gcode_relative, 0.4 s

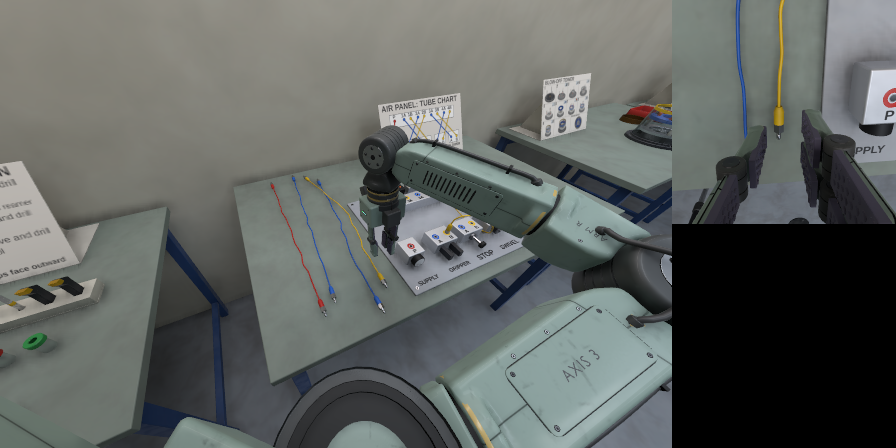R 612 25 929, -4 -13 -99, 63 -77 7, 26. Base. Camera 235 24 1354, 69 21 -69, 30 -95 0

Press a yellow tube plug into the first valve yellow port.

G91 G1 X-4.9 Y-3.5 Z-22.1 A-0.2 B0.1 C-0.6 S26.2
